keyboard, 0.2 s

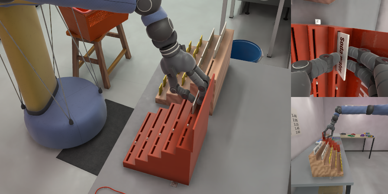R 121 840 875, 40 90 -16, 84 -43 -33, 10, tips 0 -10 175, 15 23 179, -15 23 179. Base. Camera 1054, -3 69 72, 100 4 0

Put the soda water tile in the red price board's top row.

> a3 r19 w3 z2
